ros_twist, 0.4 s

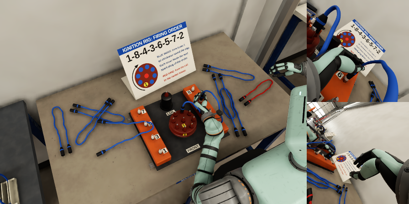R 416 -363 215, 45 56 -69, 36 59 72, 22, tips 13 22 105, 20 57 106, 5 57 105. L 517 -46 123, 70 -71 3, -71 -70 2, 0, tips 15 -33 105, 22 -43 106, 6 -46 107. Base. Camera 5 449 1052, 52 -23 -83, -44 -90 -3

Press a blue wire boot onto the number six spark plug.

right_twist: {linear: {x: 0.005, y: 0.005, z: -0.009}, angular: {x: 0.06, y: -0.32, z: -0.64}}
right_gripper: {position: 0.022}
right_thumb: {thumb_x: 0.000, thumb_y: 0.000, thumb_z: 0.000}
right_index: {index_x: 0.000, index_y: 0.000, index_z: 0.000}
right_middle: {middle_x: 0.000, middle_y: 0.000, middle_z: 0.000}
left_twist: {linear: {x: -0.029, y: 0.031, z: 0.024}, angular: {x: 0.03, y: -0.02, z: 0.00}}
left_gripper: {position: 0.025}
left_thumb: {thumb_x: -0.010, thumb_y: 0.113, thumb_z: 0.041}
left_index: {index_x: 0.013, index_y: -0.084, index_z: 0.020}
left_middle: {middle_x: 0.005, middle_y: -0.077, middle_z: 0.023}
cmd_vel: {linear: {x: 0.000, y: 0.000}, angular: {z: 0.000}}
